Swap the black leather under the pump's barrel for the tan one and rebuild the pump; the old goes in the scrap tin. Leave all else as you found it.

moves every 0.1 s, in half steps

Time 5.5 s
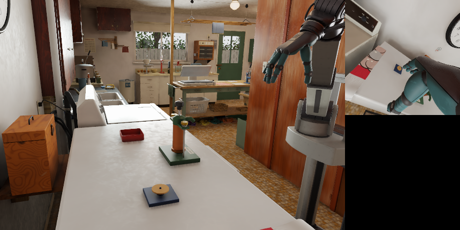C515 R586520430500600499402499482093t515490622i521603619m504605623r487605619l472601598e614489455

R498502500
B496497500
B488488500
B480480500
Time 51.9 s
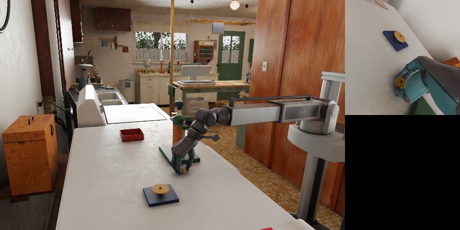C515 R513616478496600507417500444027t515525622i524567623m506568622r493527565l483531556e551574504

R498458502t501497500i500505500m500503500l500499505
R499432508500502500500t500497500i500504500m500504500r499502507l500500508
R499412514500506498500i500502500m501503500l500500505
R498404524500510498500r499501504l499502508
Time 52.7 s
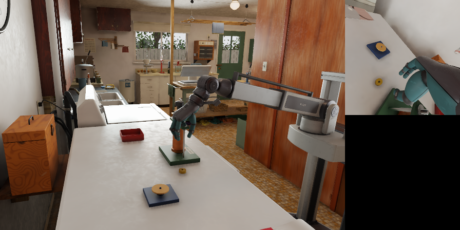C515 R513581488497600506412500453039t515520622i524575623m507575623r492531577l482532568e551543511

R492406551500514498500l500501502
R491408557500512500500
R487412561500510500500
R486418566500510498500
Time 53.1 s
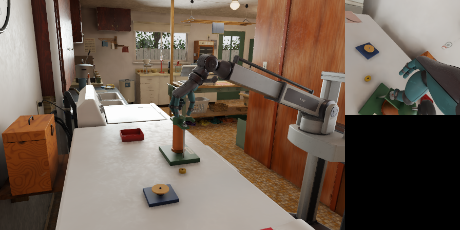C515 R513563498498600506408500460039t515520622i524575623m507575623r491531578l481532570e550525519

R482424572500510498500
R479438582500508500500
R476456592500506500500
R474492595
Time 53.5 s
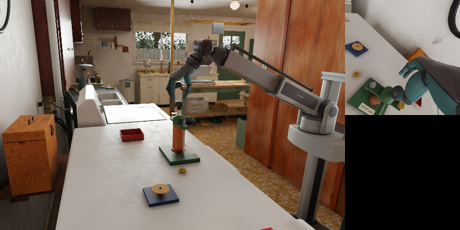C515 R509547517499600505406500467039t515520622i524575623m507575623r491531578l481532570e547513533

R474524597500502500500
R477558584
R484578564
R490576541
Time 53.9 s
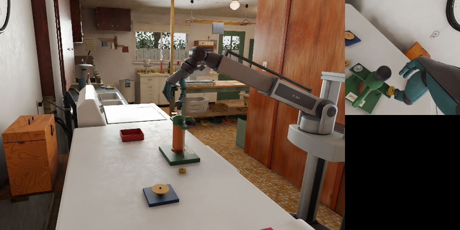C515 R505555533499600505405500467039t515520622i524575623m507575623r491531578l481532570e544522548

R494560521500502500500
R497534508
hold
hold
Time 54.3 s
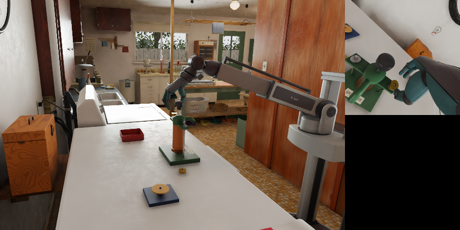C515 R504565537499600505405500468039t515520622i524575623m507575623r491531578l481532570e545529550

hold
hold
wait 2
R498520500
R498538500
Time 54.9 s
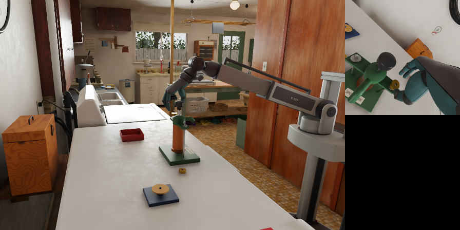C515 R504567537499600505405500468039t515520622i524575623m507575623r491531578l481532570e545530550

R498542502
R498536502
R498522502
hold
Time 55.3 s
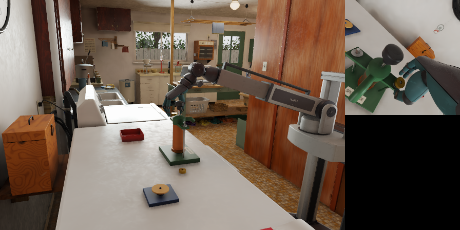C515 R504573537499600505405500468039t515520622i524575623m507575623r491531578l481532570e545536550

hold
R498502500t500503500i500498500m500497500
Rt500507500i500494500m500494500
Rt500510500i500491500m500491500
Rt500507500i500492500
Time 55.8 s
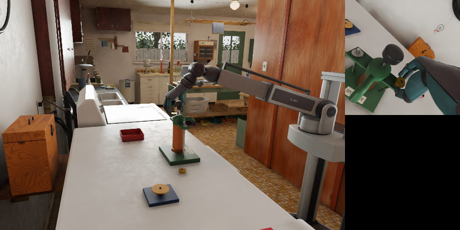C515 R505573537499600505405500468026t515527622i524568623m507568623r491531578l481532570e545536550

Rt500504499i499500500m500499500r500500499l501500500
Rt501509497i499499500m499498499r500499496l501499497
Rt502516494i499496498m499495497l502499496
Rm499494497r500499496
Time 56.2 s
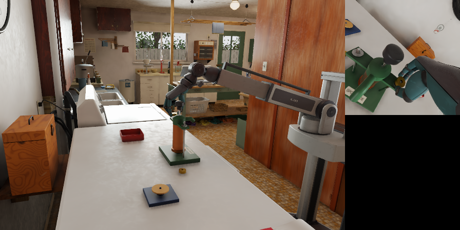C515 R505573537499600505405500468023t515529621i523567622m506566622r491531575l483532567e545536550

Rt501517494i500492498m500492497r500499496l502500496
R496498500r500499496l501499496
R496496500m500493498r500499496
R496496500t501517495r500499496l501499496
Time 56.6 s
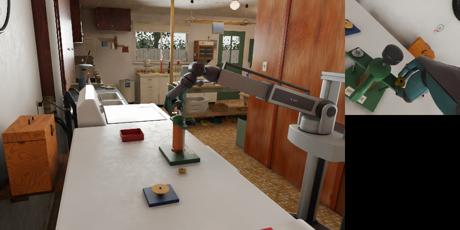C515 R505572537499600505405500468022t515529621i524566622m506566622r492530572l483531563e546536550

R496496500r500499496l501500496
R496496500r500499496
Rr500499496l500500498
Rr500500496l500500498
hold
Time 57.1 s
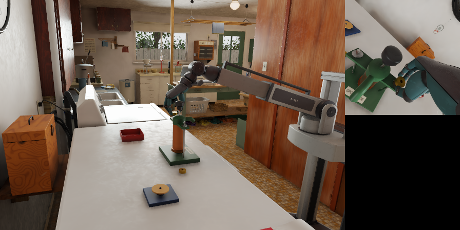C515 R505571537499600505405500468022t515529622i524566622m506566622r492528566l483530557e545535550

hold
R494484503r500500497
R492472505
R482474520
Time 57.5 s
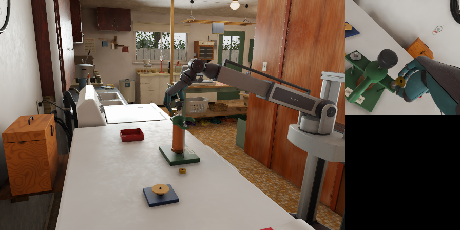C515 R504567538498600505405500468022t515529622i524566622m506566622r492528565l483531556e545532551

R471494535
R464526547
R464560551
R474584546
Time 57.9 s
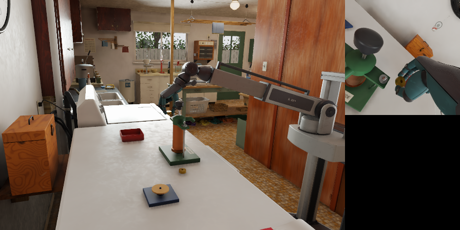C515 R497575547499600505405500468022t515529621i524566622m506566622r492528565l483531556e539536558

R483592536
R489600529
R488602527
R488602525
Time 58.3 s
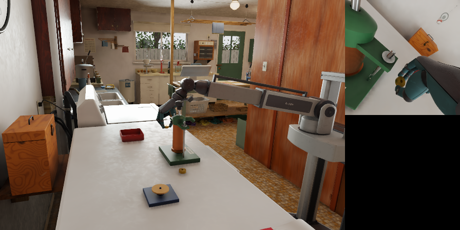C515 R495596553499600505405500468022t515529621i524566622m506566622r492528565l483531556e538553564

R486598523
R486592519
R487582517
R493560511
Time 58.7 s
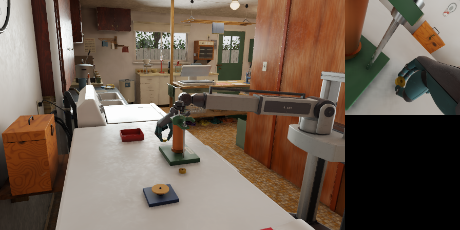C515 R492614557499600505405500468022t515529621i524566622m506566622r492528565l483531556e536570568

R496536504
R498518500
hold
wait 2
Rt501512496i498494499m500494498
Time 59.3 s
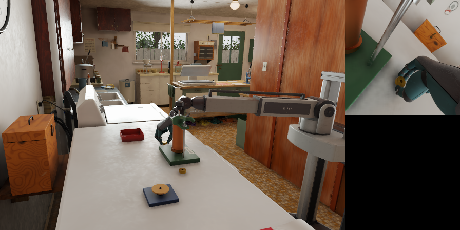C515 R492616557499600505405500468022t515529621i524566622m506566622r492528565l483531556e536574568

Rt500504499i499498500m500498500r500500499
Rt500499500i501500500m500501500r500500501
R498502500i501500500r499500500
R498488500i500501500m500501500r500500499
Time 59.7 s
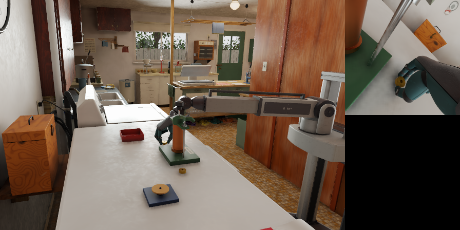C515 R492616557499600505405500468025t515528622i524567623m506567622r492528565l483531556e536574568

R500472500496502500500t500499500m500501500r500500499
R506470499488510505500t500497500i500503500m500503500
R512476497481518508500t500492500i500507500m500506500r500500503l500500502
R516482495475522510500t500493500r500501506l499500508
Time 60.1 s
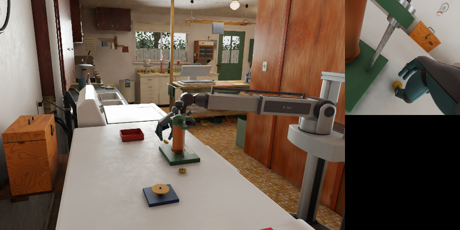C515 R493611557496600500404496473029t515526622i524569623m506570622r492528565l483531557e540570569

R519484492473524510500t500496500m500504500l499500507
R523486490473524512500i500501500r499503506l499501509
R525486488473524512500r499502506
R527488488473524510500l500502505
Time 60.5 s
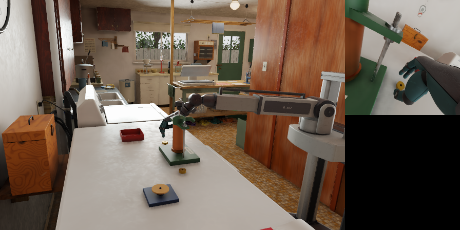C515 R499606553485597479402483494040t515520622i524575623m506575622r492531574l482531566e551571570

R527488488473524510500r500501503
R529488485473524510500r500500502l500501502
R529488483475524510500r500500501l500501502
R529488483475526512500
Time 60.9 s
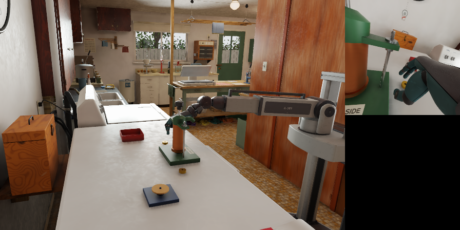C515 R504603550474590466404477513040t515520622i524575623m506575622r491531578l482532569e563573568

R530488481473524512500
R530488479473524510500
R530488477473524510500
R528488475473524512500
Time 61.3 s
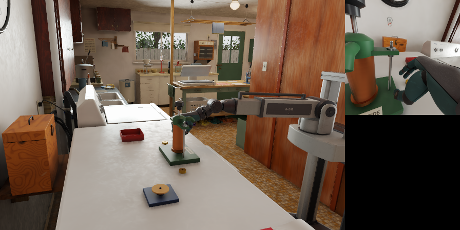C515 R511599545458578454411474538040t515520622i524575623m506575622r491531578l482533570e575576563

R528488475473524512500
R526490476473524510500
R526490476473524510500
R522490474473524510500
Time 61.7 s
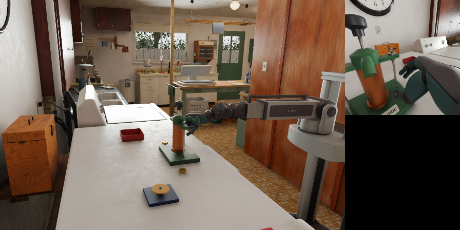C515 R517595539443564449422476558040t515520622i524575623m506575622r491531578l482533570e586578556

R520490474473526510500
R518492476473526512500
R518492476473524512500
R516494477473524512500
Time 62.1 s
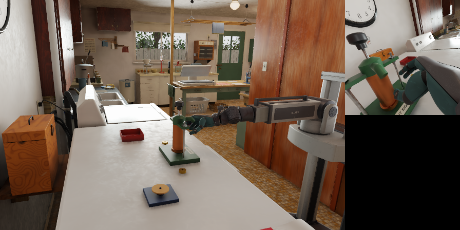C515 R521592534429548449436483575040t515520622i524575623m506575622r491531578l482533570e593581547

R514494477473526510500
R510496477473526510500
R508498479473524512500
R505500484477518510500
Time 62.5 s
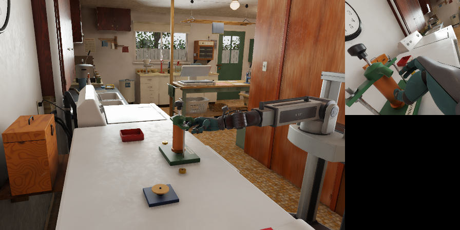C515 R524590529416532456451494587040t515520622i524575623m506575622r491531578l482533570e596584537

R501502490483514508500
R498504496
hold
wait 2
Rt500497501i499505501m500502501r500500501
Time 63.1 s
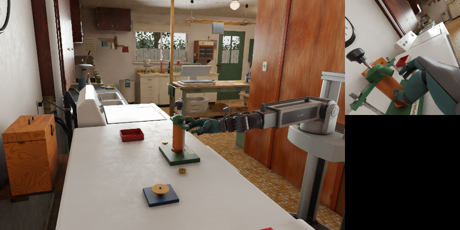C515 R524590528413526459457500590040t515520622i524575623m506575622r491531578l482533570e596585534

Rt500488502i499514500m500510502r499503514l500501505
Rt500478502i498522498m499520502r497521535l497511523
Rt500474500i498523496m498526500r496555541l492539535
Rt500480498m498521498r497570526l490560524
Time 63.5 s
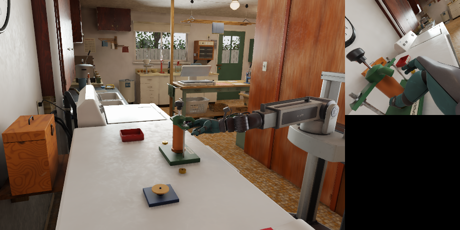C515 R524590528413526459457500590087t515497624i522599621m505597624r488565619l476554601e596585534

Rm499512498r499553508l493553508
Rr500524498l497534494
Rr500508498
R496502500t500502500i500498500m500498500r500501499l501501500
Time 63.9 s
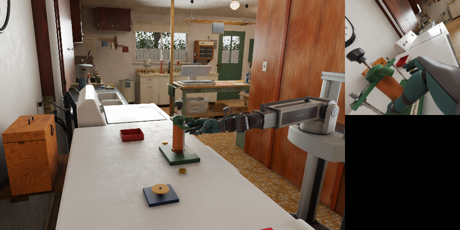C515 R524590528413526459457500590093t515490622i522603619m504605623r487603620l471599600e596585534

R488502497t500505500i499495501m500494500r500497499l501494503
R479502492t500509500i499493502m500491500r500492500l501491504
R475504490t500510500i500492502m500489500r500490500l500492503
R475504490t500511500i500491502m500489500r500490500l500497501
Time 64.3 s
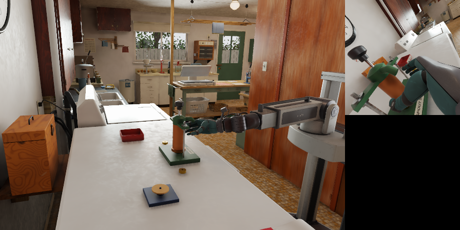C515 R520590526413526459457500590080t515500622i521595621m504594623r487595620l472590604e593585532

R477504490t500510500i500491502m500495500r500491500l500499501
R477502490t500504500m500495500r500496500l500501500
R475502490498502500500t500502500m500497500r500497500
R475502492t500501500l500498501
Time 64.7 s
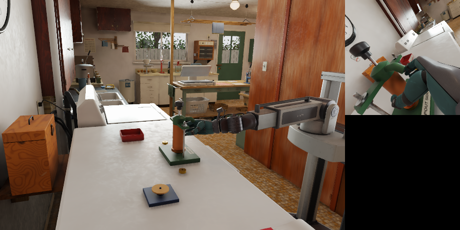C515 R516590524412526459458500591067t515506622i521587623m504588623r487588620l472590604e588585530

R475504490500500500500t500503500i500498500
R477504490t501520498i500488501m500494500
R477504490t500501500i500501500m500499500
R479502492i500503500
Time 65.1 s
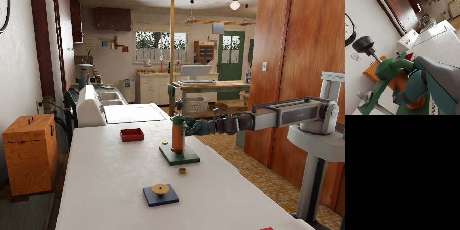C515 R511590521413526459458500591056t515513622i521584623m504585623r487588620l472588605e584585527

R484502495t500492500i500505499
hold
Rt500498500m500501500
Rt500501500m500498500r500499500l500499500
Rt500504500i500497500m500495500r500496500l500496501
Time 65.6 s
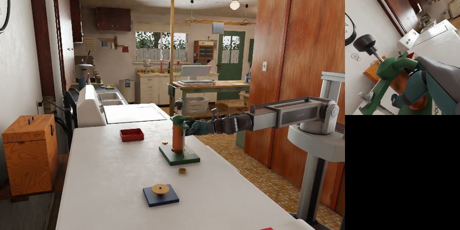C515 R510590521413526459458500591063t515508622i521587623m504586623r487587620l472587605e582585527

Rt500505500l500497501
Ri500497500m500495500r500496500l501500500
Rt500503500i500496500m500495500r500496500l500499500
Ri500496500m500495500r500496500l500497501
Rt500502500m500501500r500495500l500497501
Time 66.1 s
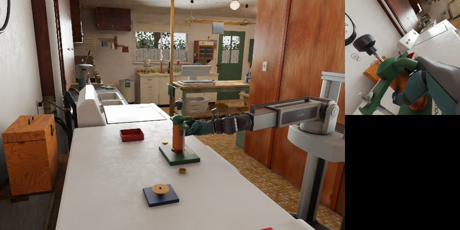C515 R510590521413526459458500591054t515513622i521583623m504581623r487582620l472585605e582585527

Rt500498500i500497500m500501500r500495500l500499500
Ri500496500r500500499l500497501
Rt500510499m500496499r500499500l500495501
Rt502532492i500485498m500490498r500496499
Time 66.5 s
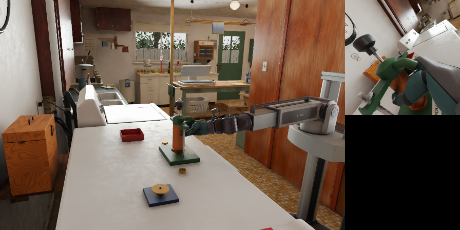C515 R510590521413526459458500591053t515512622i521580623m504581623r487580619l472581607e582585527

Rt505549480i499474495m500485496r500493499
Rt506552476i499469494m500483496r501491499
Rt506551475i499468493m500481495l500499500
Rt506551475r501490499l500498500
